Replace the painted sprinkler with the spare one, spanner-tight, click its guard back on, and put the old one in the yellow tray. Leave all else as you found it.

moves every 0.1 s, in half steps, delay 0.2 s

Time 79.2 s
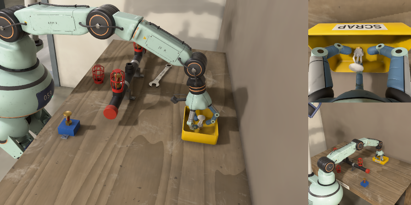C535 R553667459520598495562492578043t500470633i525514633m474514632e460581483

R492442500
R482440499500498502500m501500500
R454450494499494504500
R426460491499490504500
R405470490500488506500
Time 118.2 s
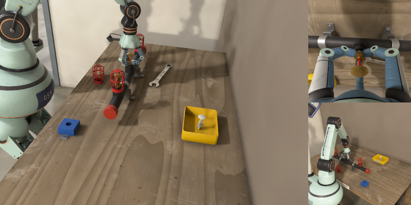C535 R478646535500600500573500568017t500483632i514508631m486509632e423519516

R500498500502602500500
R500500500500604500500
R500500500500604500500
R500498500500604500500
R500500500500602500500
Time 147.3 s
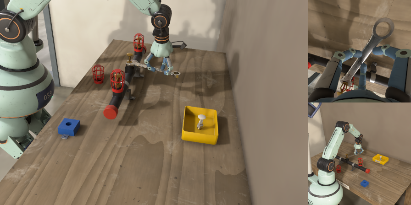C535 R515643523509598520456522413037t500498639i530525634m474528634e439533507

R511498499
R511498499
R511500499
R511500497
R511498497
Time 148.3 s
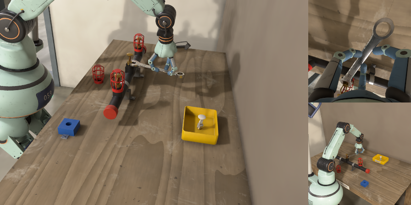C535 R520643522509598520456522413037t500498639i530525634m474528634e442536507

R504500499
R500498500500500500500
R500498500
hold
R507500496
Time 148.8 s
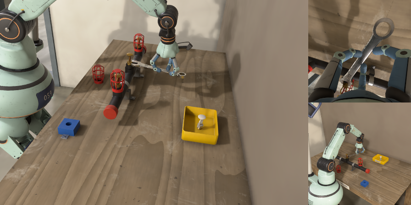C535 R521643522509598520456522413037t500498639i530525634m474528634e442536507

R521500489500504502500
R527502468500512502500
R522504438499522504500
R508506413497530505500
R493508399497534505500
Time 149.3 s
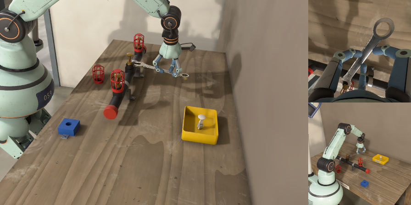C535 R525644519509598519452522415037t500498639i530525634m474528634e444539505

R484510395497538503500
R476510393497538503500
R469508397497538503500
R466508398497538503500
R462508399497538503500
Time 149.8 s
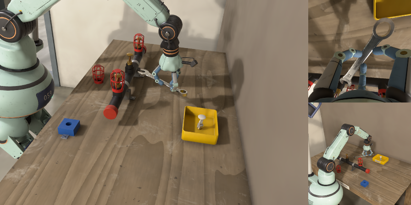C535 R523646492511598514426518435037t500498639i530525634m474528634e444539495

R460510399497538503500
R456512400497538503500
R456512400498538501500
R453510403498536501500
R450510405498536501500
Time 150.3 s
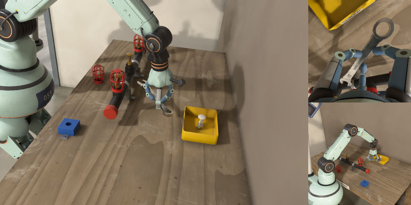C535 R512650461513599506406514469037t500498639i530525634m474528634e438537482

R448512406498538501500
R446514406498538500500
R443514409498538500500
R442514411499538498500
R440516410499530498500
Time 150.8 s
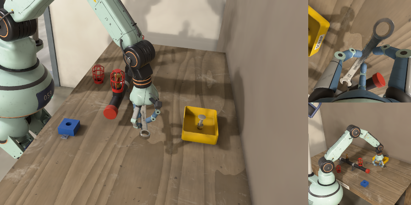C535 R499653437514599500401514500037t500498639i530525634m474528634e434537473

R439518410500516500500
R438518412500506502500
R437520416
R434524419
R434526419
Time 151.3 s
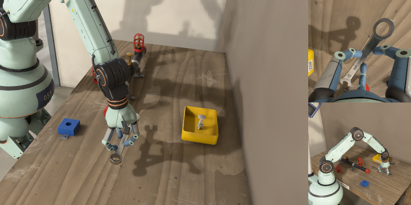C535 R481659409515599496404515522037t500498639i530525634m473528634e427540458

R437532430
R447538447
R463538468
R485530488
R496520499
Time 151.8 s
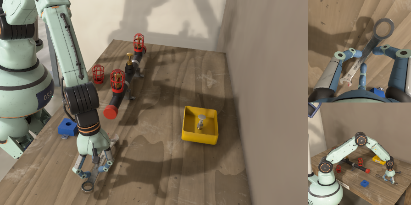C535 R465668391515599496404515522037t500498639i530525634m474528634e422548446

hold
hold
hold
R500500500t500510492i498496499m501496499
R500498500t500500499i499500500m500500499
Rt500498500i502501503m498501503
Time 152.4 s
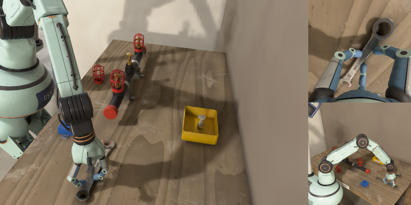C535 R464672390515599496404515522037t500498639i530525634m473528633e422549445

R500494500t500495500i504502505m496503505
R500488500t500484499i510503512m490504513
R500482500t500470496i510501510m488499511
R500472500500500498500t500476495i504496506m494494507
R500462500t500486495i496492498m501490499
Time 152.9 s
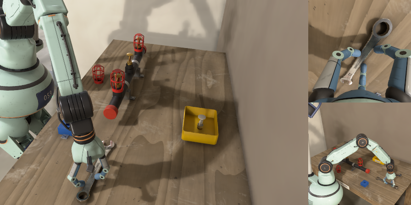C535 R464670390515599496404515522056t500487639i537529643m466533643e422548446

R500460500t500496497i492492493m505490494
R500464500t500499498i491493490m507492491
R500480502i492494489m507494490
Rm506496492
hold
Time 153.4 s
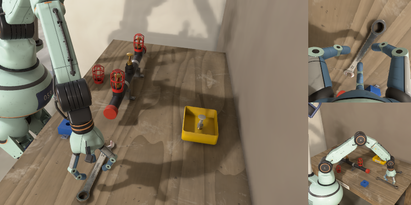C535 R464661390516599496404516522057t500468633i532520640m467520641e420543448

Rt500502499
Rt500500501i501500500
Rt500494506i506503506m495503505
Rt500480513i519511514m481510513
Rt500462514i529517515m471517514
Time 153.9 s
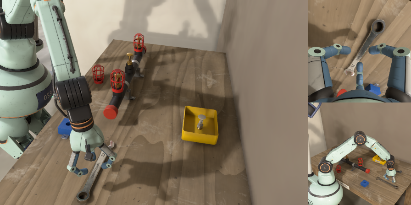C535 R464660390516599496404516522048t500468633i528516632m473516633e420542449

Rt500463508i533519508m467519508
Rt500470501i526515501m473515501
hold
hold
hold
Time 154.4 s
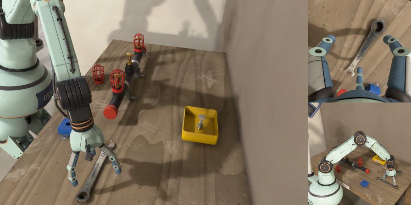C535 R464660390516599496404516522140t500422648i568539647m433539647e420542449

hold
R492486514498490501500t500506500i495497500m505497500
R484474531497476503500t500512500i489494500m511494500
R476464554495464505500t500511500
R471460573495454505500t500509499i491495499m510495499
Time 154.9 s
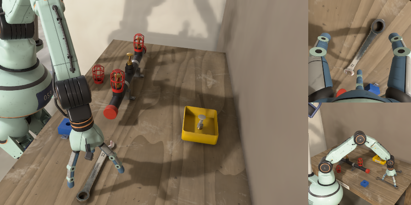C535 R463658392515599496403516516141t500422647i568539647m432539647e419539451

R470460585494448507500t500506500i490495500m510495500
R470464591494444507500t500505500i490494500m510494500
R471468596496442507500t500505500i489494500m511494500
R471470596496444507500t500507500i490494500m510494500
R473472596496444507500t500508500i490494500m510494500
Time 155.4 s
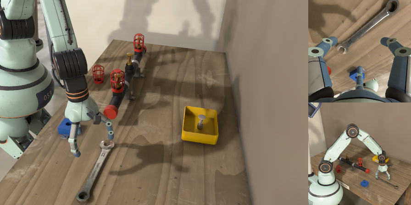C535 R455648414512599496405511469107t500435647i552530647m449530647e413523468

R477472599496442507500t500508500i491495500m504497500
R478474602499442506500t500509500i496497500m504497500
R478476600499444506500t500509500i497498500m504498500
R480478600499444506500t500509500
R482478601499444506500t500502499i493496499m506497499
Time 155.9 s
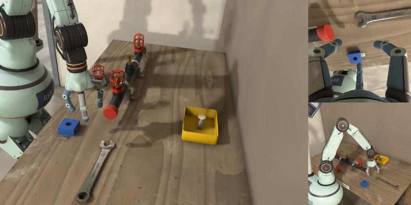C535 R447641441508600497435504424081t500448647i540523647m459524647e404512486

R484480603500444506500t500515497i478487494m522487494
R488482602500444506500t500507499i493496499m507496499
R490484603500444506500t500500501i506504501m494503501
R490486605501444504500
R491488607501442504500t500496501
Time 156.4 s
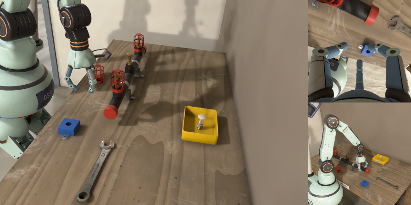C535 R443636466505600498477499403049t500462645i525514644m474515644e394506498

R495492606503444505500
R497494607503454505500
R497496607503466503500
R497502607504480501500
R499506607
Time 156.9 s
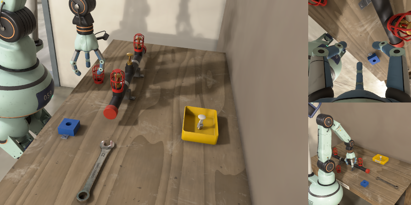C535 R440633495501600499528499404071t500456647i537522646m462522646e385504505

R503510608502500500500
R504516606
R503524602
R503530592
R504530573
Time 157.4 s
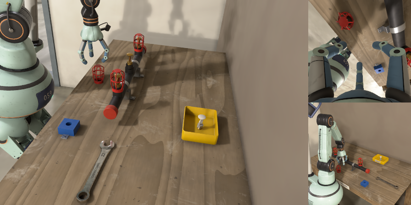C535 R440636526501600499537499407071t500456647i537522646m462522646e391505508

R504526550
R503518530
R501508513
R501504504
hold
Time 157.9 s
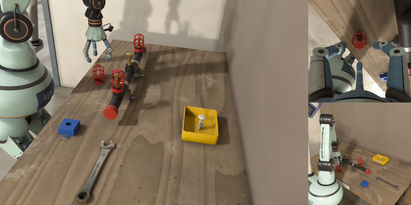C535 R440642541500600499537499407071t500456647i537522646m462522646e400508513

hold
hold
R500518498500502500500
R501538496
R501558496500502500500
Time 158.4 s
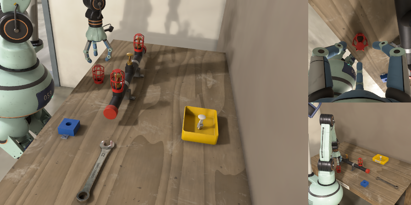C535 R440644541501600500536500407071t500456647i537522646m462522646e402509514

R500572498
R500578500
R500576500
R498564500
R498548500
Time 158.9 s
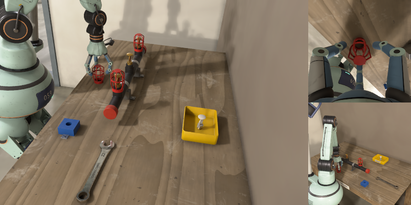C535 R441663540500600500535500406071t500456647i537522646m462522646e419518523

R498532500
R500518500502500500500
R500508500
hold
hold
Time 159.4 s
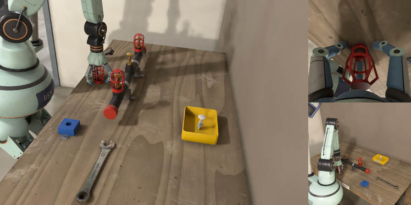C535 R440671540500600501535500406071t500456647i537522646m462522646e426524526

hold
Rt500512500i490494501m510494501
R502500500
R502500500500500500500t500513499i490494500
Rt500506500i489494500m511494500
Rt500505500i495497500m505497500
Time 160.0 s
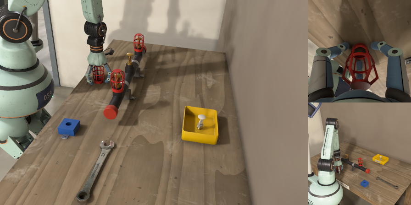C535 R440671540500600500535500406054t500467647i531518647m469518647e426524526

Rt500505500i495497500m505497500
Rt500505499i494496498m506497498
Rt500514494i481489491m518490492
Rt500522489i471482482m529483483
Rt500524488i469481481m531482482
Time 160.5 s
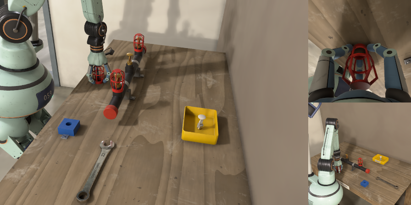C535 R440671540500600500535500406041t500472647i525515647m475515647e426524526

R500492500i469482480m531482481
R500476500500498500500t500523489i468483481
R502456499500490500500
R507436498498480500500
R511424499500472500500
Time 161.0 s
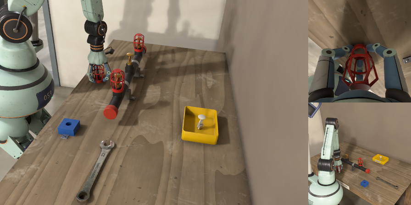C535 R441669540500600500536500407038t500474646i524513646m476514646e424522525

R515416500500468500500
R521412497500466500500
R526412496500464500500
R530414495500464502500
R534416496498464501500
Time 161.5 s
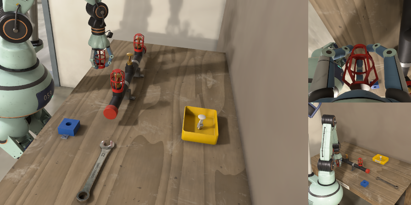C535 R445645540501600501561500421038t500474646i524513646m476514646e403509514

R538420495498464500500
R543422494500466500500
R551428493500466500500
R562436491500466500500
R568456491500466500500
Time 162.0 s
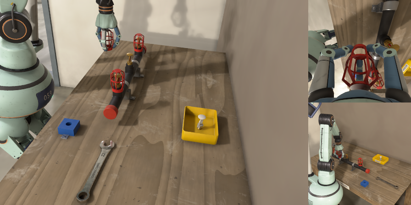C535 R453625539500600500582500443038t500474646i524513646m476514646e394506509

R572484492498468500500i468484481
R568512491498470500500
R553536493500474500500
R536542495500478498500
R519534497499484498500
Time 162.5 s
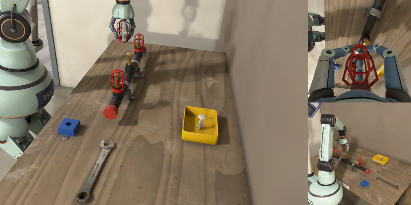C535 R472616536500600500596500471038t500474646i523514646m476514646e402509511

R509524498499490498500
R504512499500494500500
R502506500
hold
R500502500500500498500
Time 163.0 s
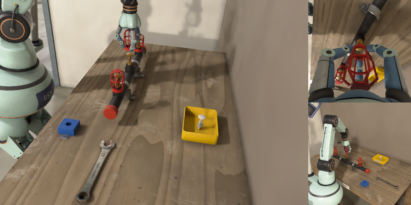C535 R477624535500600500599500485038t500474646i523514646m476514646e411512513

hold
hold
hold
R500518498
R500540498
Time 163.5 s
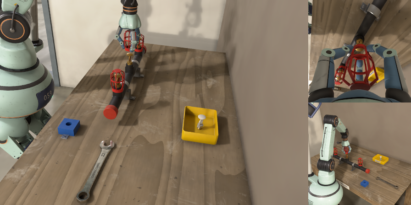C535 R478625535500600500599500485038t500474646i523514646m476514646e410512513

R500550498
R500550498
R500544500
R500538500
R500520500m531483481
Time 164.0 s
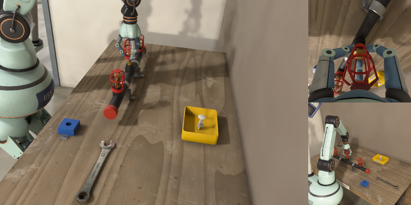C535 R478637535500600500599500485038t500474646i523514646m476514646e417516515

hold
hold
hold
R500500500
R496504499502500492500
R490508498505500481500
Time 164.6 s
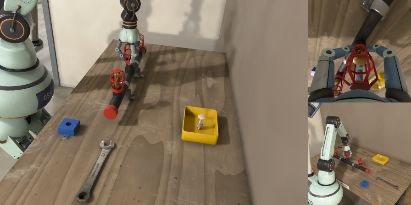C535 R478639535500600500599500485038t500474646i523514646m476514646e419517515

R488510497506500477500
R492512498
R500510500501500496500
R506506501
R508502502
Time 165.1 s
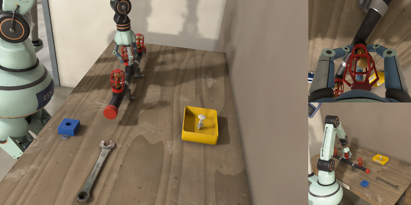C535 R476642535513599504598487485038t500475646i523514646m476515646e415514514

R506502501
R508502502500500502500
R510502501499500504500
R510502501498500508500
R508504502497500512500
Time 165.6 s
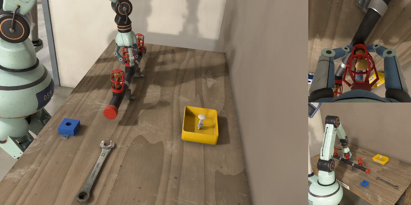C535 R477643535512599503598489485038t500474646i523514646m476514646e417516514

R506506501497500512500
R504508501497500512500
R502508500498500510500
hold
R500500498
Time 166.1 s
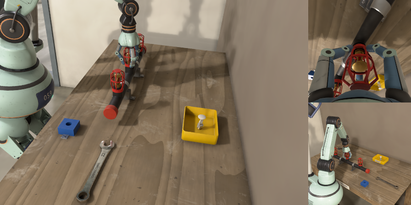C535 R478644535501600501599499485038t500474646i523514646m476514646e422519516

hold
R500500500
R500506500t500513495i483492493m517491493
R498514500t500499500i499500500m501500500
R498518500t500498500i502501500m498501500
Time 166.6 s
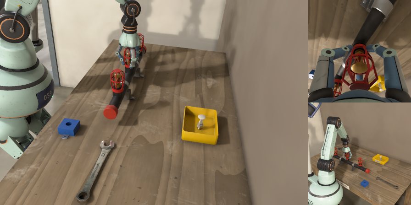C535 R478644535500600500599500485038t500474646i523514646m476514646e422519516

R500514500t500496500i503502500m497502500
R500514500t500494500i505503500m495503500
R500514500t500493500i506503500m495503500
R500516500t500496500i504502500m497502500
R500514500
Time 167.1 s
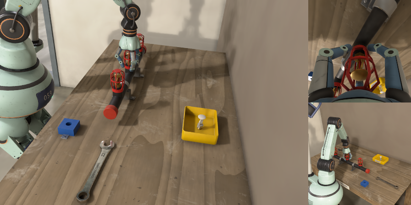C535 R478649535500600500599500485049t500467646i528517647m472516646e424521517

R500512500
R500516500
R500518500
R498522500
R498526500
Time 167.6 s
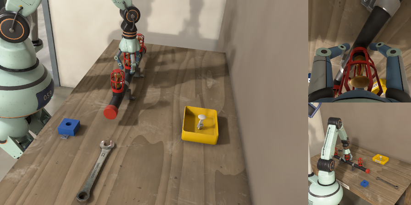C535 R478651535501600500599499485055t500465646i531518647m470518646e426521517

R499530498
R499532498
R498532500
R498524500
R498508500
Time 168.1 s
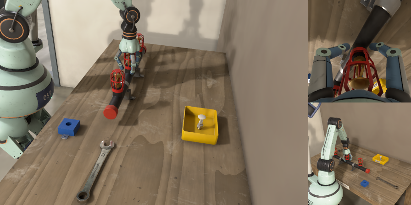C535 R478651535501600500599499485055t500465646i531518647m470518646e426522517

R498494500
R498484500
R500480498
R500486500
R502492500
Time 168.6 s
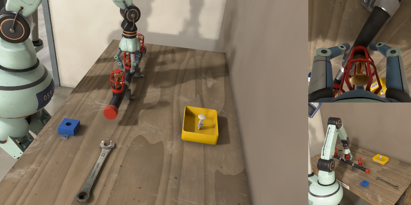C535 R478649535500600500599500485055t500465646i531518647m470518646e424521517

hold
R500498500
hold
hold
Rt500510500i491495500m508495500
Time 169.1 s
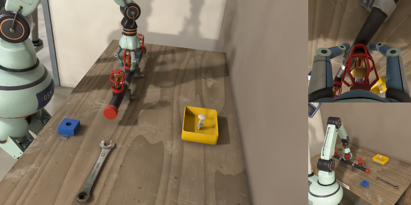C535 R478647535500600500599500485055t500465646i531518647m470518646e423520516

Rt500504499i493496498m506496498
Rt500502500i497498500m503498500
Rt500503501m503498501
Rt500503501m498501501
Rt500504500
